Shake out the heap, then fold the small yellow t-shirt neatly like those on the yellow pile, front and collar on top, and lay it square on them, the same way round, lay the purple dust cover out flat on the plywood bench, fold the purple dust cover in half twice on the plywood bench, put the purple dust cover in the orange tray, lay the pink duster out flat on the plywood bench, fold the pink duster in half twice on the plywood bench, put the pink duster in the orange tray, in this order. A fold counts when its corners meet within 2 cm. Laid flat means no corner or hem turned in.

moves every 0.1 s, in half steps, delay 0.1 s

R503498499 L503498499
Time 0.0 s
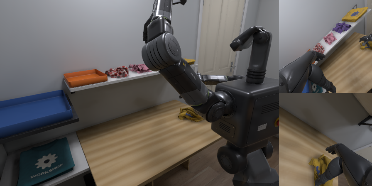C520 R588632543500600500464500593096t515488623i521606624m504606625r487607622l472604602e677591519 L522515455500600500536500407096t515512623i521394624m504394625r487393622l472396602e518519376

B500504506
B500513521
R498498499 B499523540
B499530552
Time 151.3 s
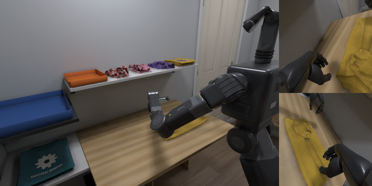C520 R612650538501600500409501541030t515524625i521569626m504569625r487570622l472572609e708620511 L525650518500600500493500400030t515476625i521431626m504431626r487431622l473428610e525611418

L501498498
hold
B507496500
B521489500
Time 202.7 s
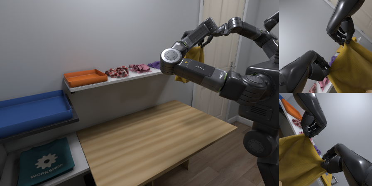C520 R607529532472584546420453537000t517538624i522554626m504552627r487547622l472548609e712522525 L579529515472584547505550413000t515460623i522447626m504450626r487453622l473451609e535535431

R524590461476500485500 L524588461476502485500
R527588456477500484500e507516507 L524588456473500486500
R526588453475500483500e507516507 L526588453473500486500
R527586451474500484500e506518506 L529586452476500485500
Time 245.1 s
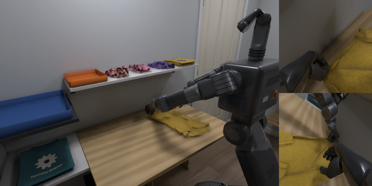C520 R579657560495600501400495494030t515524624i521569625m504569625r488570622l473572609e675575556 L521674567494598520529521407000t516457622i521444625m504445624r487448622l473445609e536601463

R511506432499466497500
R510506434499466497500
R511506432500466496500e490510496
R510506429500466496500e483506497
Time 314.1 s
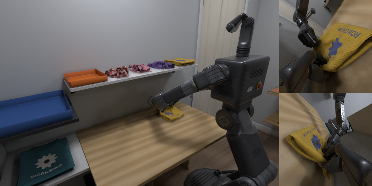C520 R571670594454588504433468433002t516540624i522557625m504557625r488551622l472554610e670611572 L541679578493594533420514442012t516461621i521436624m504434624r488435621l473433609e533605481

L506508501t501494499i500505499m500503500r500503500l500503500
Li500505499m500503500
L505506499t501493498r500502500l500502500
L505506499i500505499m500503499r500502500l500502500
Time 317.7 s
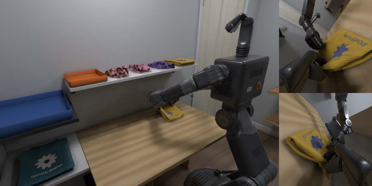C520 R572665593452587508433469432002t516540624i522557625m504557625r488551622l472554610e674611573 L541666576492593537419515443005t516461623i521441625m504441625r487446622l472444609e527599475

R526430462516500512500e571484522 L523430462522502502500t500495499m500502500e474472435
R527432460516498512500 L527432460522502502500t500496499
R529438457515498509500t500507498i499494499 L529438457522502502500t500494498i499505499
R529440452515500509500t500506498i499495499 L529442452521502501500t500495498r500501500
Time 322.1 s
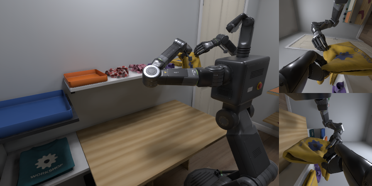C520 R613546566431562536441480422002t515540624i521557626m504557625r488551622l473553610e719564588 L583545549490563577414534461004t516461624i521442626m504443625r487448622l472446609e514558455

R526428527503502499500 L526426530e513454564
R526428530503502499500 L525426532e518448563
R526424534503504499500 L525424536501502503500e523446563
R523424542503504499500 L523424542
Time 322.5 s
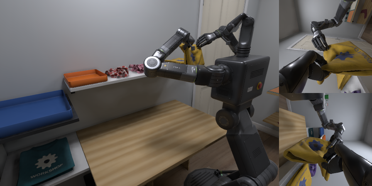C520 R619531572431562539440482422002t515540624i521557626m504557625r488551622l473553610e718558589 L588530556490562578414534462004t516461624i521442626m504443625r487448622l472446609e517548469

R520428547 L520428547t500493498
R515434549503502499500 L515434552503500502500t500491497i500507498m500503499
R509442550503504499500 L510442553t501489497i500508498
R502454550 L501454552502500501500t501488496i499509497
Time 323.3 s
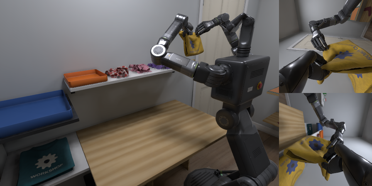C520 R621510595434562542437484424002t515540624i521557626m504557625r488551622l473553610e709545590 L590510579491562578413532464002t516460624i521441626m504443625r487448622l472446609e529535492

R482492541t500506498 L481492542
R490494517 L490494520m501505498
Lt500489496i499509497m501503499
R501496494 Lt500494498i500507498
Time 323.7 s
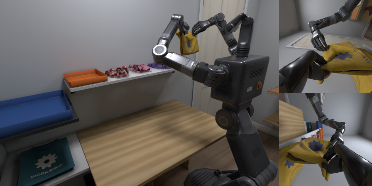C520 R618509603434563542436483425002t515540624i521557625m504557625r488551622l473553610e704544590 L587509588491563577412532464002t516460624i521442626m504444625r487449622l473447609e532535497

Lm500502499
hold
hold
hold
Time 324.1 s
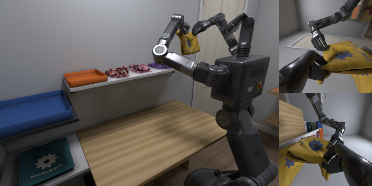C520 R618509602434563542436483425002t515540624i521557625m504557625r488551622l473553610e704544590 L587509587491563577413532464003t516461624i522442626m504443625r487449622l473447609e532535497

R498498496 L498498496
R497498493 L497498493
hold
hold
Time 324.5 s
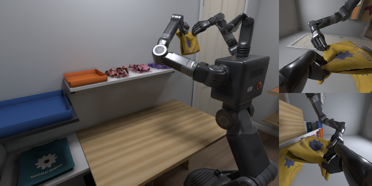C520 R618509602434563542436483425002t515540624i521557625m504557625r488551622l473553610e704544590 L586509587491563577413532464003t516461624i522442626m504443625r487449622l473447609e532535497

hold
hold
R498512503 L498512503
R495528511498500499500 L494528510498500499500
R491546523497500498500 L489546519496498500500e493522500
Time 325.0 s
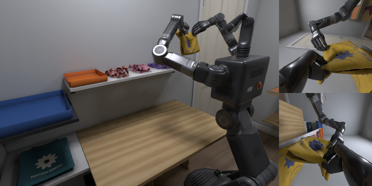C520 R617510603434563542436483425002t515540624i521557625m504557625r488551622l473553610e704544590 L586510588491563577413532464003t516461624i522442626m504443625r487449622l473447609e532536497

R485552528495500497500 L486552527494498499500e495522504
R481554535491500495500 L482554533490498496500
R478548540488498493500 L479550539487498494500
R473546544485498491500 L476546544485498493500
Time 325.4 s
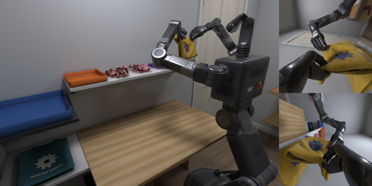C520 R615521609436566540436482426002t515540624i521557625m504557625r488551622l473553610e704550591 L583520593491566574413532461003t516461624i522442626m504443625r487449622l473447609e531540498

R472542546485500491500 L475542545484498492500
R473542544483500490500 L473544544481498493500
R474544543483500490500e461496502 L474546543481498493500
R476548539483500490500e464494501 L476548539481498493500
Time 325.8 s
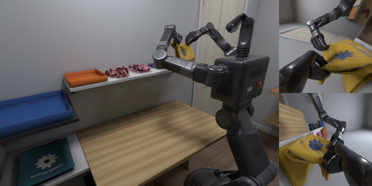C520 R609531619440574531435477427002t515540624i521557625m504557625r488551622l473553610e696552592 L578530603494575565416531456003t516461624i522442626m504443625r487449622l473447609e534544504

R477548538483500490500 L477550538481500493500
R479552534481500489500 L479554534479500492500
R480556530481500489500 L481556531480500490500
R483560525481502489500 L483558525482498491500
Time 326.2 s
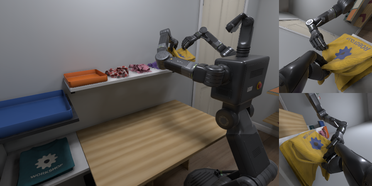C520 R605542627446582520433473430002t515540624i521557625m504557625r488551622l473553610e688551592 L574542611498584554417529452003t516461624i522442626m504443625r487449622l473447609e540546511

R486560519483502490500 L486560519481498493500
R491548511486500492500 L491550511485500493500
R495534504491500495500 L495536504489500495500
R498516499 L498516499
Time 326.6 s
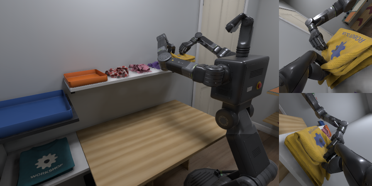C520 R602554631452587509431469434002t515540624i521557625m504557625r488551622l473553610e682553592 L571554616503591542419527448003t516461624i522442626m504444625r487449622l473447609e544550515

hold
hold
hold
R498500496498500499500
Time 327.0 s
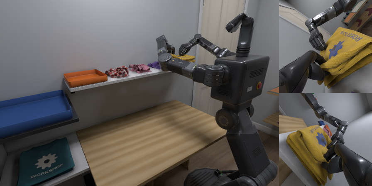C520 R602556632453588508431469435002t515540624i521557625m504557625r488551622l473553610e681554592 L571556616504592540420527447003t515461624i522442626m504444625r487449622l473447609e545550516

hold
R500498496
Ri500496498 L499498495i499506498
R505496499t500502499i500499499m500500499r500503500l499504500 L495498492t500497499i499503499m500500499r500497500l499497500
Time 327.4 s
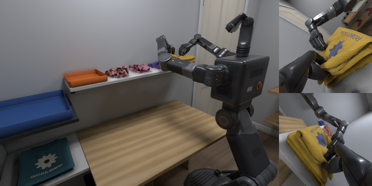C520 R602557632453588507431468435002t515540624i521557625m504557625r488551622l473553610e680554592 L571557616504592540420527447003t515461624i522442626m504444625r487449622l473447609e545550516

R508496502t500497500i500502500m500502500r500507500l499508500 L491498492t500501500i499500499m500498500r500493500l499493500
R510496504t500490501i500506500m500507500r500508499l500511500 L487496490t500508500i500494499m500493500r501492499l500492500e494494494
R511496502t500492501i500503500m500504500r500508500l500506500 L486496489t500504500i500498499m500497500r500493500l500493500
R512496503t500490500i500508500m500507500r500510500l501507500 L485496486t500509500i500493500m500493501r500491500l500491500
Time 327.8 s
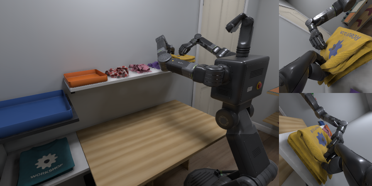C520 R603556633453588507431468435008t515537624i521559625m504559625r488557621l472560610e681553592 L569557615504592540420526447008t515464624i521441626m504441625r487443621l472441609e544550515

R514496504t500497500i500503500m500502500r500505501l500504500 L485498486t500504500i500498500m500498500r500495501l500495500
R514496504t500495500i500505500m500505500r500506500l500507500 L483496485t500507500i500493500m500494500r500493500l500493500
R514496504 L482496487t500504500i500496500
R512496503r500503500 L482496487
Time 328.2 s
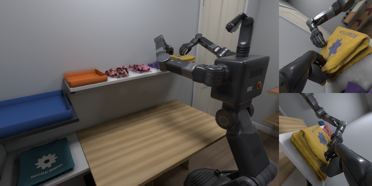C520 R606556634453588507431468435022t515529624i521566625m504565625r488565622l473567610e681552592 L566556613504592540420526447021t515471624i521435625m504435625r487435622l472433609e542550513

R512496503 L483496485
R512496503 L483496485i500501500
R512496503 L483496485
R512496503 L483494485
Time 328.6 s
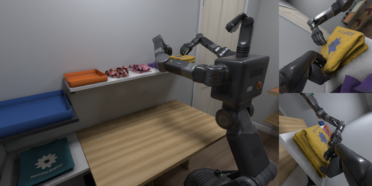C520 R608556636453588507431468435027t515526624i521568625m504568625r488568622l472570610e682552592 L562556611504591540420527447028t515474624i521431626m504432625r487432621l472430609e540551512

R511496502 L485496486
L491496492
L496498495
hold
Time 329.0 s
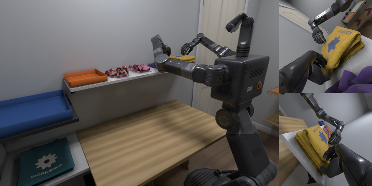C520 R610555637453588507431468435027t515526624i521568625m504568625r488568622l472570610e682551592 L560555609504591540420527447028t515474624i521432626m504432625r487432621l472430609e538551510

hold
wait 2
R502496492 L501498494
hold
hold
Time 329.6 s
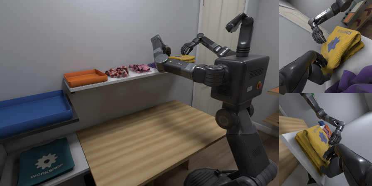C520 R610555637453588507431469435027t515526624i521568625m504568625r488568622l472570610e682551592 L560555609504592540420526447028t515474624i521432626m504432625r487432621l472430609e538551510

L502496497
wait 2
R508482495t500498500i500502500m500502500r500502500l500502500 L498480492t500501500i500499500m500499500r500498500l500498500
R515466495 L494460487
R525448490 L492440479
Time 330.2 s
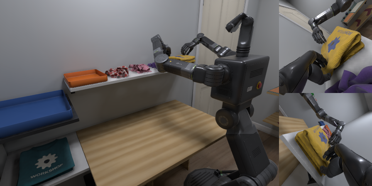C520 R611554637453588507431468435027t515526624i521568625m504568625r488569622l472571610e683551592 L560554609504592540420526447028t515475624i521432626m504432625r487432621l472430609e538550510

R533442485504504500500 L490436470502500501500
R539440479511512502500e555492503 L492436463506498506500e487468476
R540446473517520503500 L497444456512496512500
R545450462520522503500 L502452450514496516500
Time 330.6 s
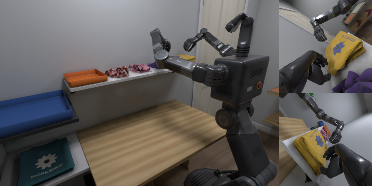C520 R617543635453588512429470437030t515525624i521570625m504570625r488570622l472572610e689547592 L558542604502591542419526447029t515475624i521431626m504431625r487430621l472428609e537544508

R547452454521522504500 L505456442514496516500
R548458448521524504500 L506460436513494513500
R548466445518522504500 L509468435513494513500
R540474450515518502500 L508478444510496511500
